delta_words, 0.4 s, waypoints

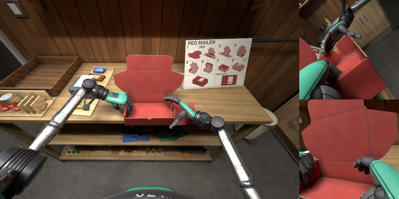R 87 478 356, -84 54 8, -12 -32 94, 96, tips 15 -27 114, 21 120 115, 4 121 116, -12 121 112, -29 118 91. L -117 501 377, 30 95 -2, -95 30 4, 4, tips 17 -33 124, 23 -53 125, 4 -52 125, -13 -51 122, -28 -54 110. Base. Head 0 45. Camera 1402, 0 73 68, 100 0 0

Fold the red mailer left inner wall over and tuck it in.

R left 1 down 2 near 1 tipaway 0t500500500i500500501m500500500r498499501l500501498 L left 4 up 10 away 2 ccw 1 tipright 14 close 3t502462480i497516492m500507496r501506497l502505499 B500500501 E499500
